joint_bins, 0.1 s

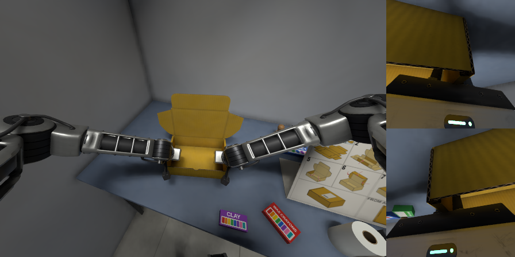R joints 82 36 -126 111 -147 62 -68, 432 -172 22, 47 -8 -88, 17 99 0, 9. L joints 76 24 -115 97 -142 61 -93, 474 78 21, 48 -1 -87, 17 98 8, 30. Torso joints 467. Base. Head -4 45. Camera 118 -5 543, 71 -5 -70, -7 -100 0

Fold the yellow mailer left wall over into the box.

128 128 128 128 128 128 128 15 128 133 130 133 126 122 130 71 128 128 128 128 128 128
